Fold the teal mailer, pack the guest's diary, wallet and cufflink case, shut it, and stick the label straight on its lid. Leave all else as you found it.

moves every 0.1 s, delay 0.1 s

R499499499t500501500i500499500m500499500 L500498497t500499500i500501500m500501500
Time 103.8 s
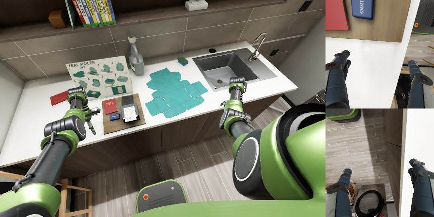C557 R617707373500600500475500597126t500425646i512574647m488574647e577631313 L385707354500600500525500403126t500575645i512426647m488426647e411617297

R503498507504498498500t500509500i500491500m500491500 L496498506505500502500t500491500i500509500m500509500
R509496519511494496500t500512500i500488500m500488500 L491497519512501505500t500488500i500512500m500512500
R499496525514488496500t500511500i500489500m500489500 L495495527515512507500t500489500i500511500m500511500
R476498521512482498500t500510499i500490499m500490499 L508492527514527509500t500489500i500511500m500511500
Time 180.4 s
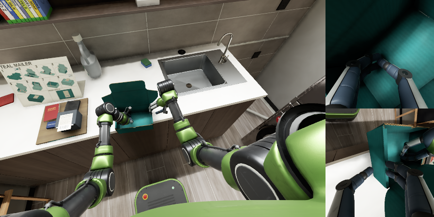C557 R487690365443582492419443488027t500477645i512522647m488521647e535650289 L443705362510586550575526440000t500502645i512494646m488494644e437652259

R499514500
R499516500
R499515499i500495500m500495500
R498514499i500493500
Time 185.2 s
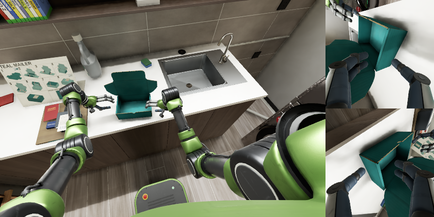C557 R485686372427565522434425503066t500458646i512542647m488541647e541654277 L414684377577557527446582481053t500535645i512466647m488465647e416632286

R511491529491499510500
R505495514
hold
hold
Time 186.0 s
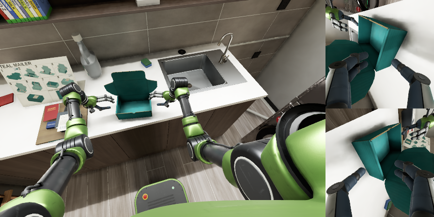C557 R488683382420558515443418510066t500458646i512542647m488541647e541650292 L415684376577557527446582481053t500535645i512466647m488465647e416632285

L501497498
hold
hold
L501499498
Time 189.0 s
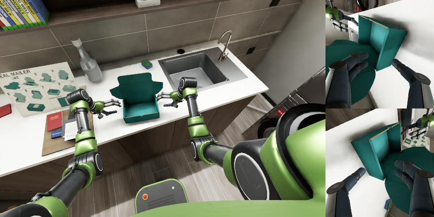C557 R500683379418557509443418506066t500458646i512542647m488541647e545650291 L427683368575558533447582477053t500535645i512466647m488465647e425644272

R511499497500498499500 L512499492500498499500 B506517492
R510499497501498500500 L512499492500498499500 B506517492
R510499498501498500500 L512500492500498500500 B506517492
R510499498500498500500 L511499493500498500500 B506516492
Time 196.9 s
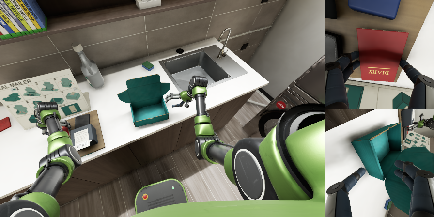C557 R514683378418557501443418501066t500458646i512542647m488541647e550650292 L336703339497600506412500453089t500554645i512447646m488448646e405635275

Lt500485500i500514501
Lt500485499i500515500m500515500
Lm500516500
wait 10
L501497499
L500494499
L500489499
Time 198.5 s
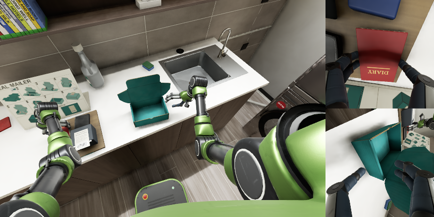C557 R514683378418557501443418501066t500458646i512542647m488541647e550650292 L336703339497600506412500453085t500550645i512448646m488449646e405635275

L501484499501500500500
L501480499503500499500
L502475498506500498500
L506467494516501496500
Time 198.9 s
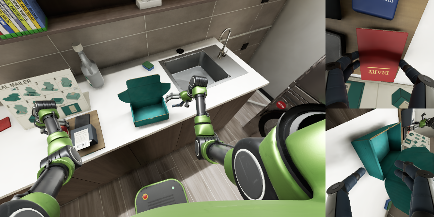C557 R514683377418557501443418501066t500458646i512542647m488541647e550650291 L336698339497600507412501453085t500551645i512449646m488449647e406636274

L513459489525503494500
L525454487527506495500
L536451489523507497500
L548456495517508497500
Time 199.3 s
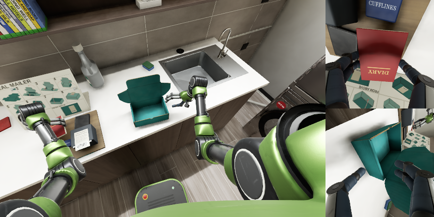C557 R514683377418557501443418501066t500458646i512542647m488541647e550650291 L340686337503595530411516457085t500551645i512449647m488449647e410644263

L557464500513509497500
L562474505510510496500
L565481507509510496500
L566487508507510495500
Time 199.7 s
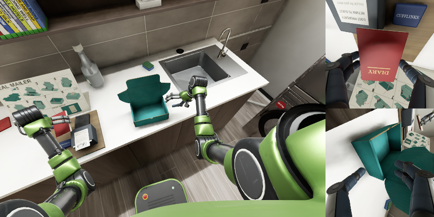C557 R514683378418557501443418501066t500458646i512542647m488541647e550650292 L357673336510588546408526470085t500551645i512449646m488449647e419651254

L567492509506509495500
L567497510505509496500
L567500511504508497500
L567503511504508497500
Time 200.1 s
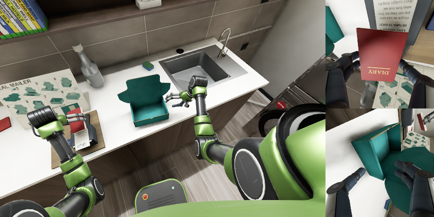C557 R514683378418557501443418501066t500458646i512542647m488541647e550650292 L380670340520584551407532483085t500551645i512449646m488449647e428654249

L566505511505507498500
L566506512506507499500
L566507513506506500500
L565508514505506500500
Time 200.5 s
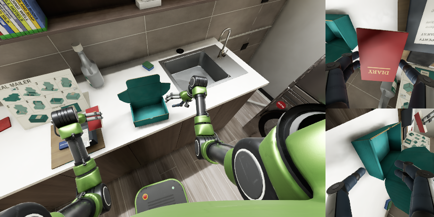C557 R514683378418557501443418501066t500458646i512542647m488541647e549650292 L400671343525581552407535491085t500551645i512449646m488449647e436656243

L565509516504505500500
L564509518503503501500
L564509520501501501500
L564510522495499503500
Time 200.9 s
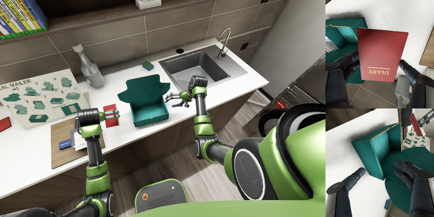C557 R514683378418557501443418501066t500458646i512542647m488541647e549650292 L426674349528578555406534499085t500551645i512449646m488449647e440657239

L563509525488496505500
L563508527483494507500
L562508529482493508500
L561508529483493507500
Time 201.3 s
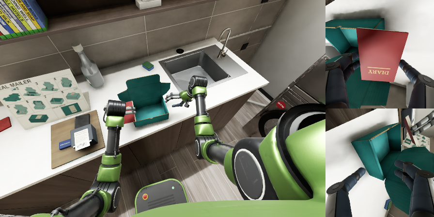C557 R514683378418557501443418501066t500458646i512542647m488541647e549650292 L448678358522585548404528493085t500551645i512449646m488449647e445655251

L560508530484493507500
L555507529487493506500
L550507527489493505500
L535505519493495503500
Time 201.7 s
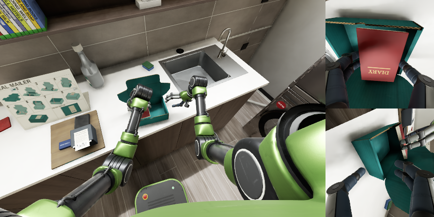C557 R514683378418557501443418501066t500458646i512542647m488541647e549650291 L468682367510594531404517480085t500551645i512449646m488450647e456645272

L519502509
L505500502
hold
hold
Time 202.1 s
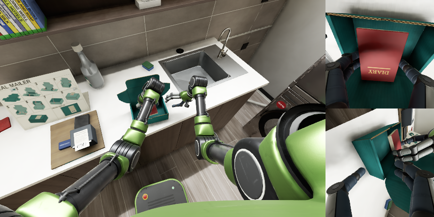C557 R514683377418557501443418501066t500458646i512542647m488541647e549650291 L477684372505596526404512474085t500551645i512449646m488450647e462638281

hold
hold
Lt500484500i500512500m500514500
L498499498
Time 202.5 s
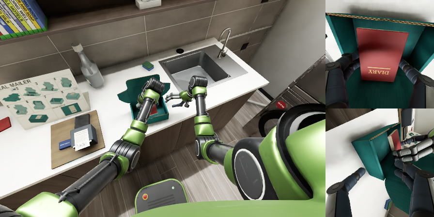C557 R514683378418557501443418501066t500458646i512542647m488541647e549650291 L477684372506596526404513474085t500551645i512449646m488450647e462638281

hold
hold
hold
hold
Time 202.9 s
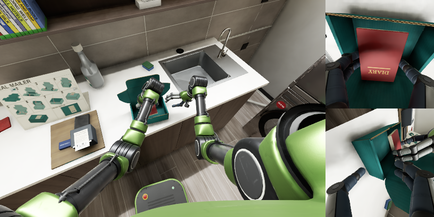C557 R514683377418557501443418501066t500458646i512542647m488541647e549650291 L477684372506596526404513474085t500551645i512449646m488449647e462638281

L500512499493500503500
L501526499486500505500
L501536500483500506500
L500538500486500505500
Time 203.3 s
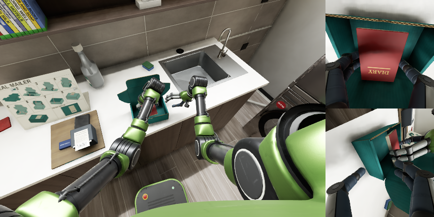C557 R514683378418557501443418501066t500458646i512542647m488541647e549650292 L477688372503598519404508474085t500551645i512449646m488449647e463635285

L499535500492500503500
L498531499
L498524498
L498516498
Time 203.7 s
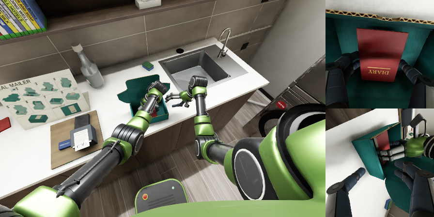C557 R514683377418557501443418501066t500458646i512542647m488541647e549650291 L477701372498600506404500473085t500551645i512449646m488449647e466625293

hold
hold
L499500498
hold
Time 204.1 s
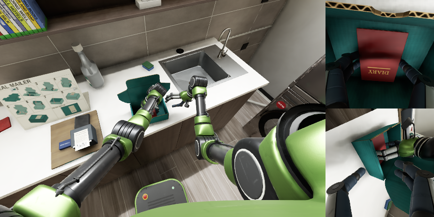C557 R514683377418557501443418501066t500458646i512542647m488541647e549650291 L477705373499600507404500473085t500551645i512449646m488449647e467623295

hold
Lt500492500i500506500m500507500
Lt500501500i500501500m500500501
Lt500502500i500499500m500499500
Lt500503500i500497500m500497500
Lt500503500i500496500m500496500
Lt500508500i500491500m500492500
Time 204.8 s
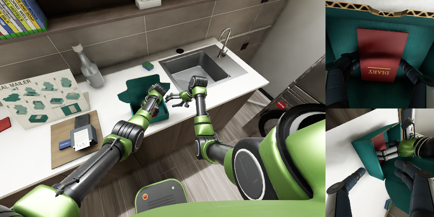C557 R514683378418557501443418501066t500458646i512542647m488541647e549650291 L477705373499600507404501473088t500553645i512448646m488448647e467623295

Lt500513500i500486500m500487500
Li500484500m500490500
Li500485499
Li500491499
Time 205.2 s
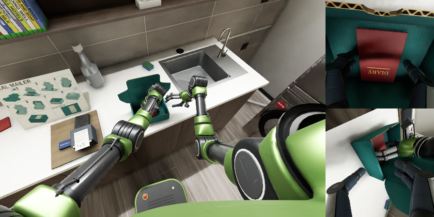C557 R514683378418557501443418501066t500458646i512542647m488541647e549650291 L477705372499600507404501473113t500565645i512435647m488436647e467623295

Li500502500
Li500506501
L499496498i500506501
L499492498
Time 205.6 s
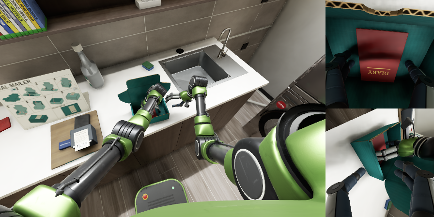C557 R514683377418557501443418501066t500458646i512542647m488541647e549650291 L477705372498600507404500473118t500568645i512431646m488434647e467623295

L499487498
L499483498i500501500
L499478498
L499474498
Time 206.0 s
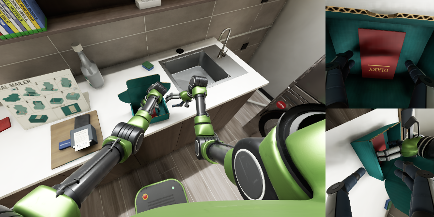C557 R514683377418557501443418501066t500458646i512542647m488541647e549650291 L477703372498600507404500473117t500568645i512433647m488434647e466625294

L497471497503499499500
L494469494510498497500
L490469490516497495500
L486470486521496493500
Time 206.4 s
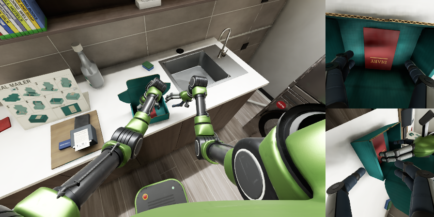C557 R514683377418557501443418501066t500458646i512542647m488541647e549650291 L476693372500599511404503472116t500568645i512434647m488434647e464630289

L479469483527495490500
L472469481532492487500
L463471480533488483500
L456474481532484480500
